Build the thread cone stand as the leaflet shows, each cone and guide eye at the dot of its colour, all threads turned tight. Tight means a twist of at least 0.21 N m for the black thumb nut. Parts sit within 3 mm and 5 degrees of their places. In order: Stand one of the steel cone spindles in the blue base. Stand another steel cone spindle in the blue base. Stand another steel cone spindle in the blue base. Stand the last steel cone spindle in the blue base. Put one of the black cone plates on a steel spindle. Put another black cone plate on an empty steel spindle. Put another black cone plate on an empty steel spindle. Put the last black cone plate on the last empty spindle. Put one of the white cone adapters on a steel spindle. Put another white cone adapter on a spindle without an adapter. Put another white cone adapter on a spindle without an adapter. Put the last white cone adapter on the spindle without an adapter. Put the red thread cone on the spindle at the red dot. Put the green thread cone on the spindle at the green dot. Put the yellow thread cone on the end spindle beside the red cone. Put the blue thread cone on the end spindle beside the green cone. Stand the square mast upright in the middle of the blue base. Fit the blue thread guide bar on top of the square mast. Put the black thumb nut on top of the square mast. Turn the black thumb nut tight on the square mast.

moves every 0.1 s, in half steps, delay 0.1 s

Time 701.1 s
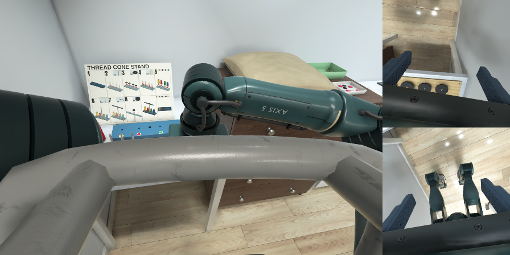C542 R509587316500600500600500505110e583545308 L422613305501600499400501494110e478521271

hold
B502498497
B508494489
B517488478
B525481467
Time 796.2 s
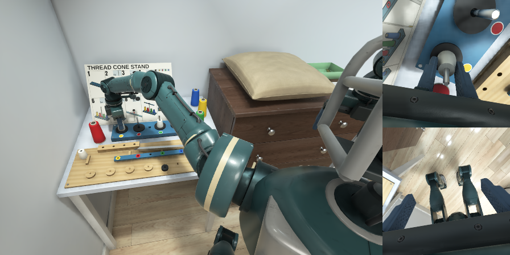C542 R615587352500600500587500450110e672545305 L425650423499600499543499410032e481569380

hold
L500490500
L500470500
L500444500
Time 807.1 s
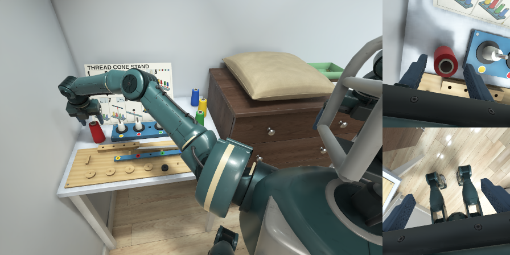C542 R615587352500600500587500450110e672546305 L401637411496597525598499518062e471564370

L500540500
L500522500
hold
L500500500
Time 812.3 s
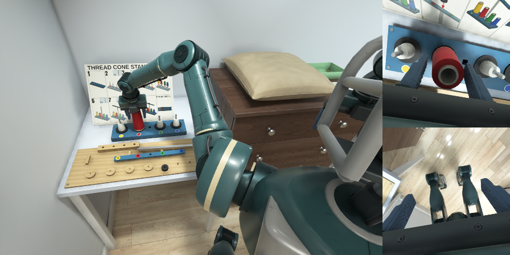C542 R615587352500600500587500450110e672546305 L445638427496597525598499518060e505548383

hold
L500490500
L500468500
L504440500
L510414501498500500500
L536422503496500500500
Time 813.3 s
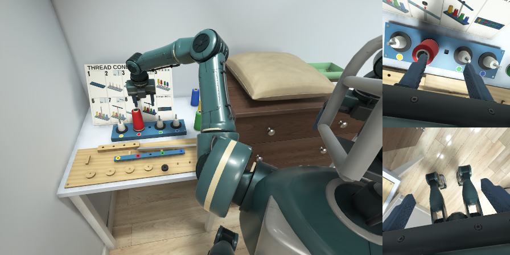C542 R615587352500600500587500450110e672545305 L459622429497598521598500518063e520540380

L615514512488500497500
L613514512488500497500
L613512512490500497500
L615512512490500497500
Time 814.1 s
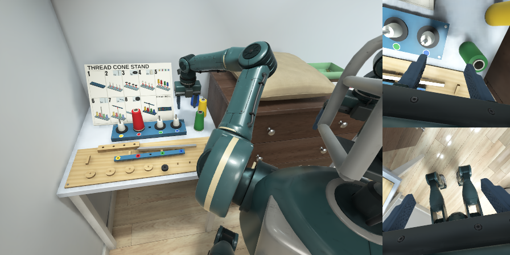C542 R615587352500600500587500450110e672545305 L506627435499600504598500519063e553547378

L561522506496500498500
L530522502498500498500
L510512501
hold
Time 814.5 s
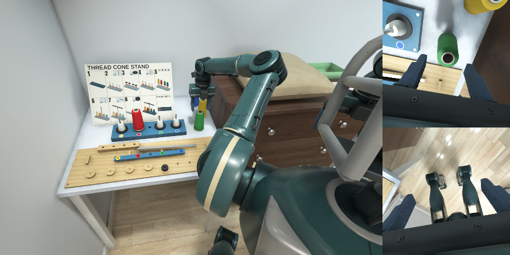C542 R615587352500600500587500450110e672545305 L520631436500600500598500519063e559551377

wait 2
L500500500
L500502500
L500516502498502502500
L500534502
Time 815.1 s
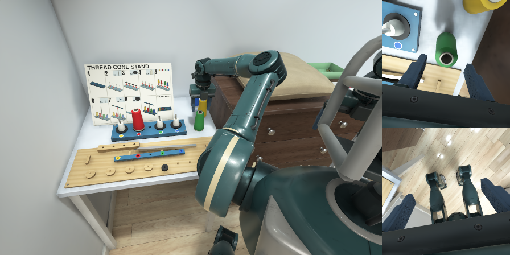C542 R615587352500600500587500450110e672545305 L520631436501600500598499519063e559551377

L500550502
L500556500
L500552500e493518513
L500540500
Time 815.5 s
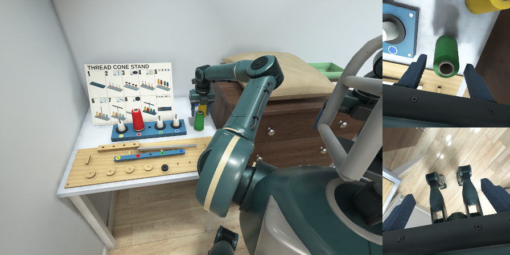C542 R615587352500600500587500450110e672545305 L520640436500600499598500518063e559556380

L500520500
L500506500
hold
L500500500500500500476
hold
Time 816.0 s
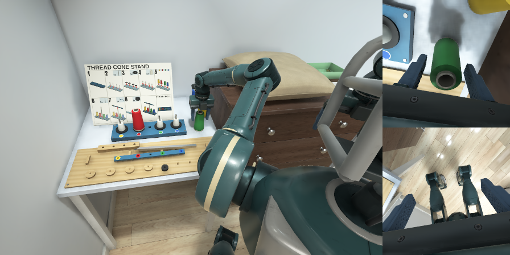C542 R615587352500600500587500450110e672546305 L520646436500600499598501518063e558558381

L500500500
hold
hold
hold
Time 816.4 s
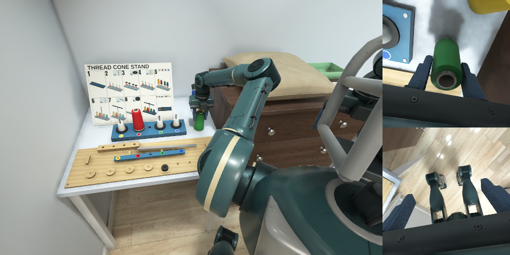C542 R615587352500600500587500450110e672546305 L520646436500600499598501518045e558558381

L500500500500500500492
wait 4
L500482500
L498460500
L494432500
L486416499500502500500
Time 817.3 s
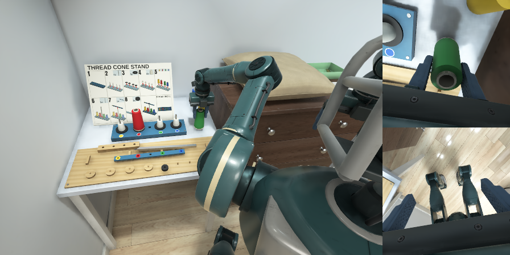C542 R615587353500600500587500450110e672546305 L520640436500600499598501518045e559556380

L470412498500504500500
L452416495500508500500
L429432493500510500500
L415450490500512500500
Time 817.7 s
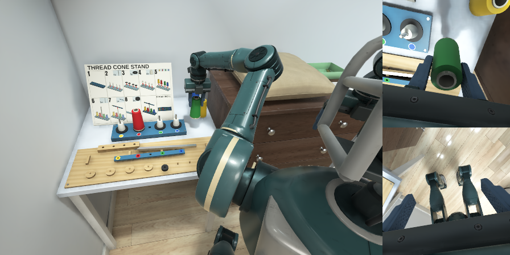C542 R615587352500600500587500450110e672546305 L513623436500600499599500514045e555548377

L405470489500514500500
L401484491500516500500
L399496489500514500500
L399500489500514500500
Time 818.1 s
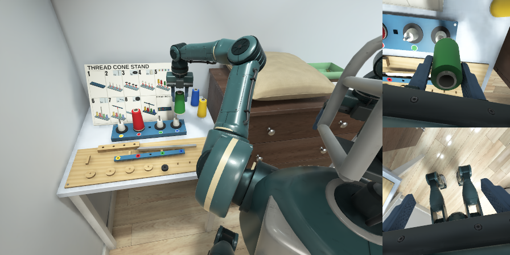C542 R615587352500600500587500450110e672546305 L493617433500600499600500504045e543543379

L403500489500514500500
L411502490500514500500e430500509
L437510492500510500500e448502506
L466520496e470506506
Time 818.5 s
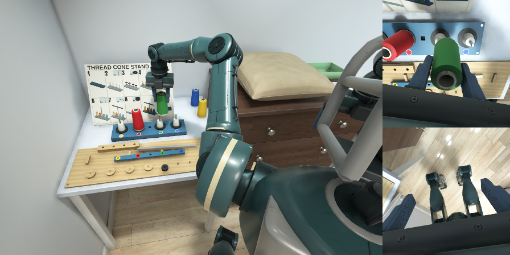C542 R615587352500600500587500450110e672545305 L472618431501600499600499493045e525543382

L488516501500502502500
L496506500
hold
hold
L500516500
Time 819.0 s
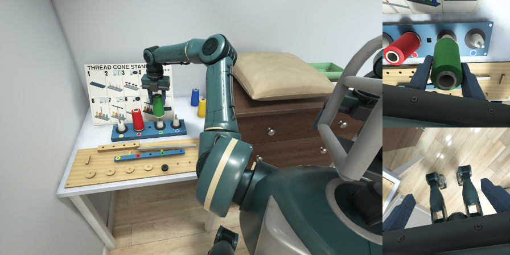C542 R615587352500600500587500450110e672545305 L470620431500600499600500492045e524544383

L500534500
L500552500
L500560500502500500500
L500558500
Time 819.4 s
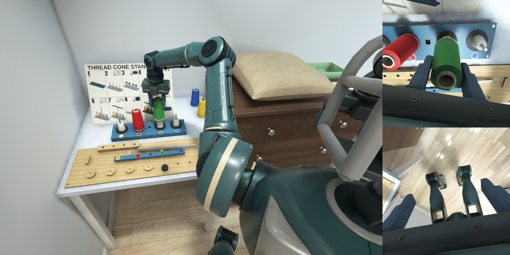C542 R615587352500600500587500450110e672545305 L470626431500600499600500492045e524546385

L500548500
L500536500
L502524500
hold
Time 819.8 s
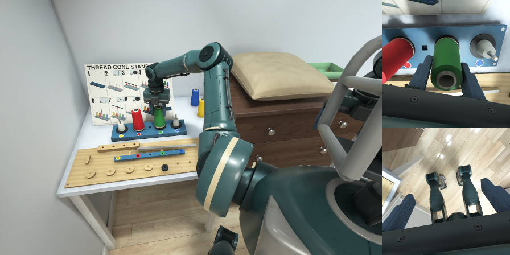C542 R615587353500600500587500450110e672545305 L470637431500600500600500492045e523551387

L500502500
hold
hold
L500498502
L500498504
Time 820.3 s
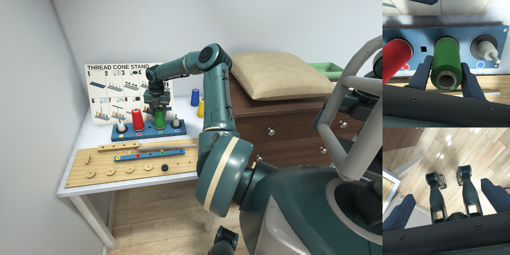C542 R615587352500600500587500450110e672545305 L470638431500600500600500492045e523551387

L500498504498500500500
L500500502
hold
hold
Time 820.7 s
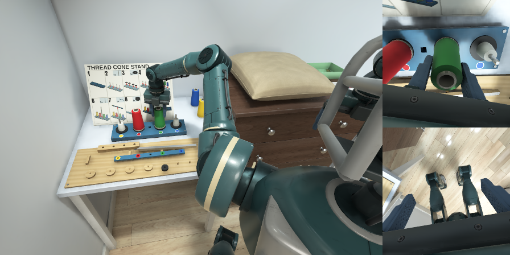C542 R615587353500600500587500450110e672545305 L470638431500600499600500492045e523552388

hold
L500500500500500500515
hold
hold
hold
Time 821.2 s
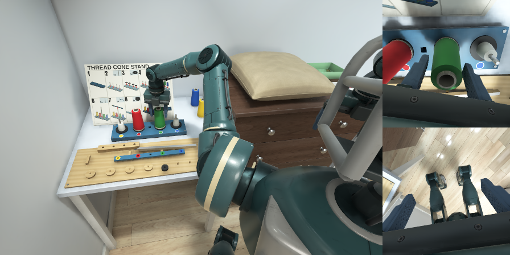C542 R615587352500600500587500450110e672545305 L470638431500600499600500492060e523552388

L500488500
L500468500
L504440502
L508414505502500500500
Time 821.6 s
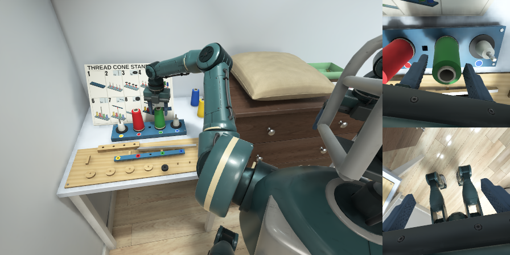C542 R615587353500600500587500450110e672545305 L470634431500600499600500492060e523551387

L529422518504500500500
L565458539508500499500
L590496556512500499503
L599512561514500499500
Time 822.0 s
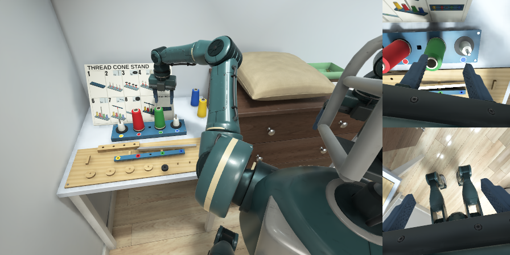C542 R615587352500600500587500450110e672545305 L480622437500600503600500492060e528545384

L600514559514500499500
L600514559514500497500
L601514561514500497500
L599516561514500499500
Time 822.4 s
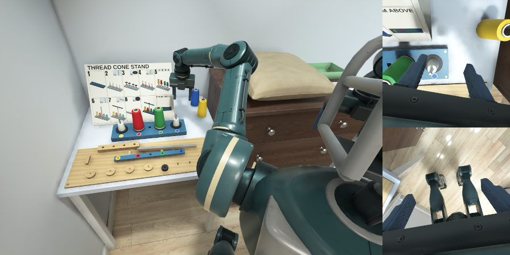C542 R615587352500600500587500450110e672545305 L503625452501599514600500492063e542549383

L598514559514500499500e536522499
L594514557514500497500
L577516547512500497500
L552524530
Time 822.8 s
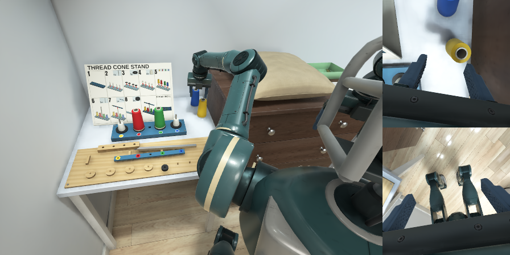C542 R615587352500600500587500450110e672546305 L520628462502597523600500492063e548553384

L527524516504500500500
hold
hold
hold
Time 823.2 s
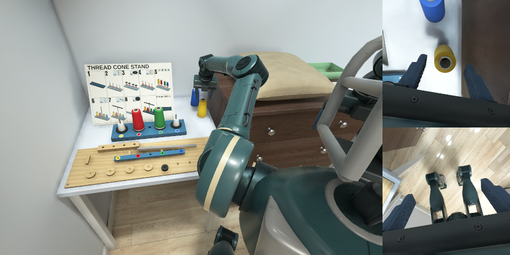C542 R615587352500600500587500450110e672546305 L525631465502597525600500493063e550557384

hold
hold
hold
L498500500
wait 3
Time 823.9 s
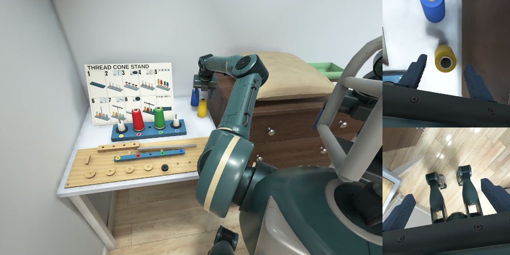C542 R615587352500600500587500450110e672546305 L525631465502597525600500493063e550557384

L500516502
L500534502
L500552502
L500558500
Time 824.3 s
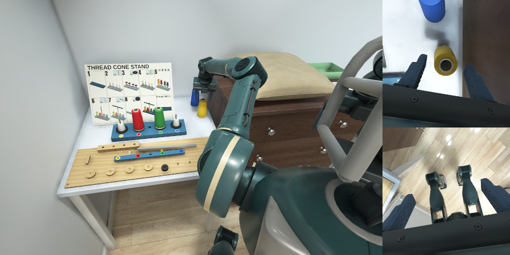C542 R615587352500600500587500450110e672546305 L525637466502597525600500493063e550560386

L500552500
L500540500
L500522500
hold
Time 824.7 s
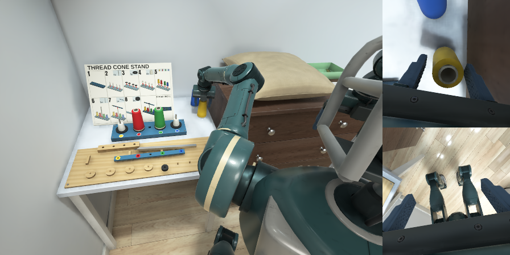C542 R615587352500600500587500450110e672546305 L525646466502597525600500493063e550564387

hold
L502498500500502500476
hold
hold
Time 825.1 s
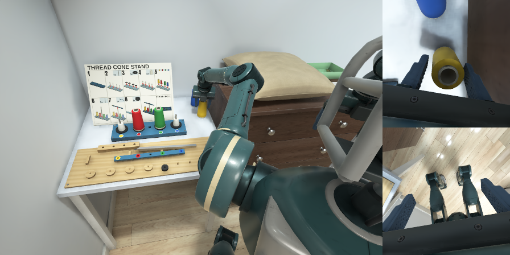C542 R615587352500600500587500450110e672546305 L525646466502597525600500492053e550564387

hold
hold
hold
L500500500500500500492
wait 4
L498478500
L496452500
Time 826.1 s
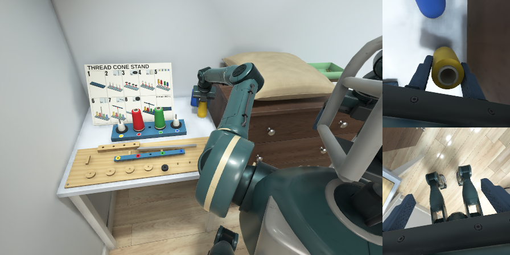C542 R615587352500600500587500450110e672546305 L525646466502597525600500492045e550564387

L492422497
L481404491
L465398484
L446404478
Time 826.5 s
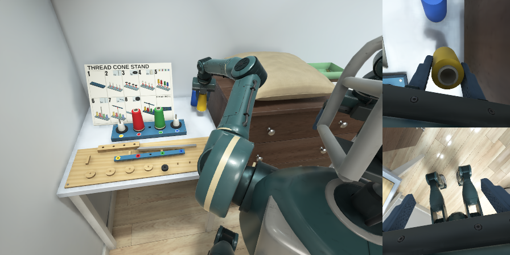C542 R615587353500600500587500450110e672546305 L523632465502597525600500492045e550557385

L426422471
L413438466
L405458461e453456487
L399470459e447462490
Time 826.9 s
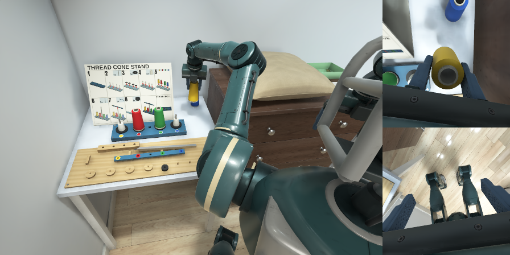C542 R615587352500600500587500450110e672546305 L509615459503597525600500492045e544546381

L395480457e445470492
L395486457e443478494
L395488457500498500500e439480494
L395488457
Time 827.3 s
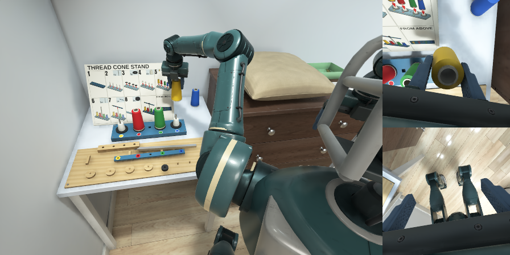C542 R615587353500600500587500450110e672545305 L485610449503597525600499492045e529538379

L395488457
L395488457
L395488457
L395488457
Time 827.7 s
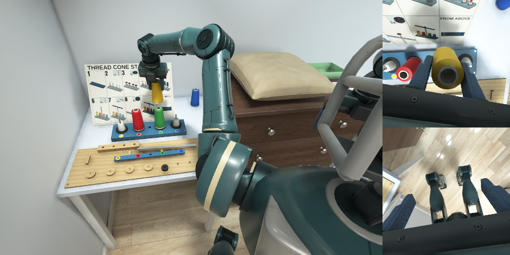C542 R615587353500600500587500450110e672545305 L466607441503597525600499492045e518537378

L395488455
L395490457
L397498457
L401512459
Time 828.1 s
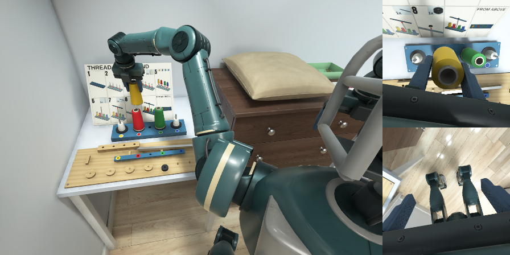C542 R615587352500600500587500450110e672545305 L441605431503597525600499492045e499539374

L417542466
L438568476
L465570486
L488554495
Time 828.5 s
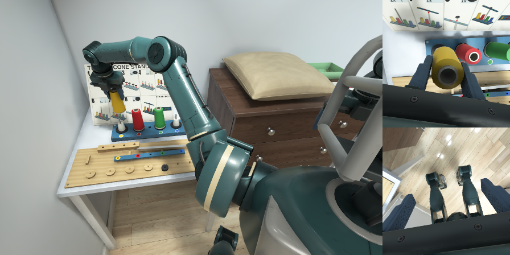C542 R615587352500600500587500450110e672545305 L427613424503597525600499492045e489544373

L500528498
hold
L500500500
hold
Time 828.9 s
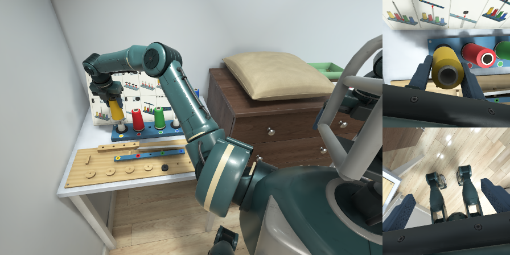C542 R615587352500600500587500450110e672545305 L425620423503597525600499492045e487547374

L500502500
L500516502
L500534502
L500550502
L500558500
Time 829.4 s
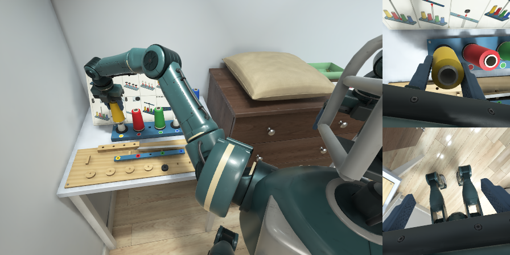C542 R615587352500600500587500450110e672545305 L425625424503597525600499492045e486549375

L500556500
L500548500
L502536500
L500524500
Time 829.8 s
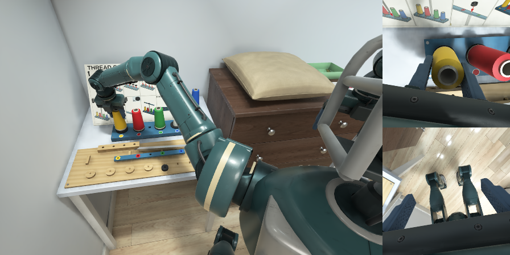C542 R615587353500600500587500450110e672545305 L425636424503597525600499492045e484553376

L500510500
hold
hold
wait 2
L500500500500500500516
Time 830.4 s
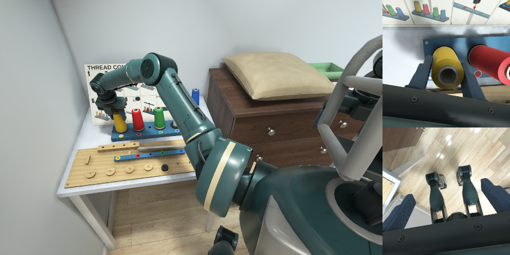C542 R615587352500600500587500450110e672545305 L425639424503597525600499492045e484555376

hold
hold
hold
L500490500
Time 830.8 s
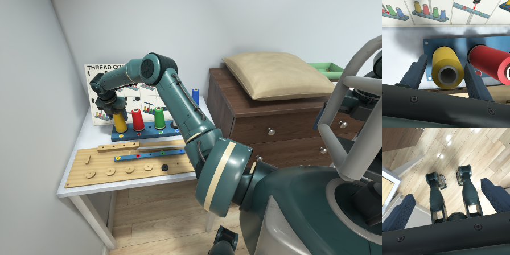C542 R615587352500600500587500450110e672545305 L425638424503597525600499492061e484555376

L500470500
L502442500
L504416502
L521416517502498500500
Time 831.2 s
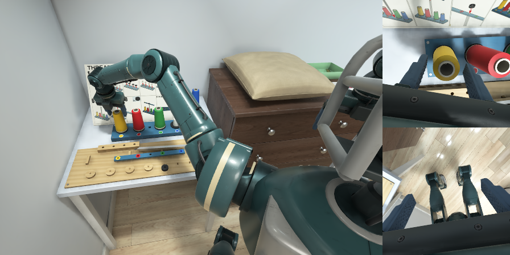C542 R615587353500600500587500450110e672545305 L425630424503597525600499492061e485552376

L551436540508496499500
L574460559512494501500e556460502
L585474566514494501500
L587480566514494501500
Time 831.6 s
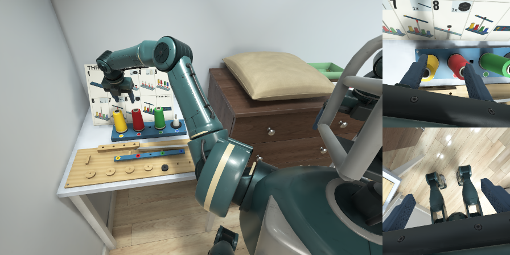C542 R615587353500600500587500450110e672545305 L436618433501595531600500495061e494544376

L589482566514492501500
L589482568514492501500
L589482568516494499500
L587482566516494499500
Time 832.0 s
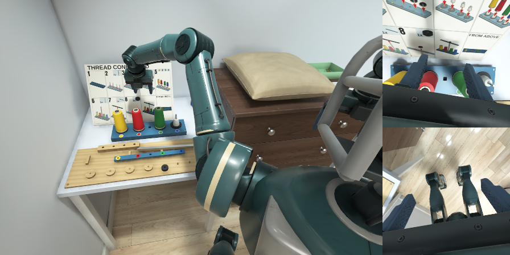C542 R615587352500600500587500450110e672545305 L455614447498591541600501501061e507539377

L587482566514492501500
L587480566514492501500
L587482566516494501500
L587482566516494501500
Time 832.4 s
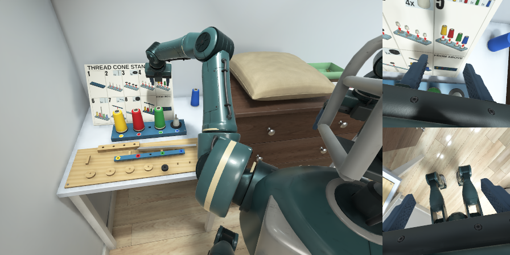C542 R615587353500600500587500450110e672545305 L473610461495586550600502507061e520539379

L589482566514494501500
L589480566514494499500
L587482566516494499500
L587492566516492501500
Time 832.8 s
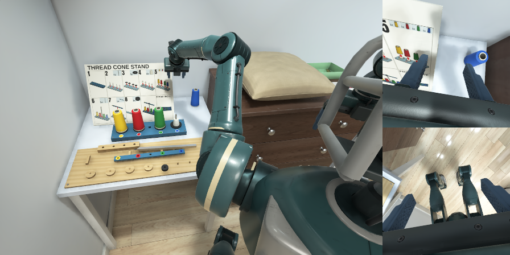C542 R615587352500600500587500450110e672545305 L491607475492581559599501511061e532542381

L587508566514492501500
L580530560514494501500
L570552553512496501500
L553574540510496499500
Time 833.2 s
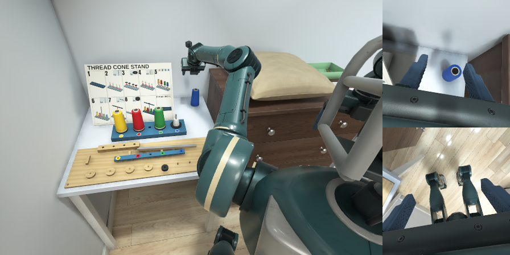C542 R615587352500600500587500450110e672545305 L508610488488574566599501517061e543551384

L536588528
L519584515504498500500
L508564505
L502540500
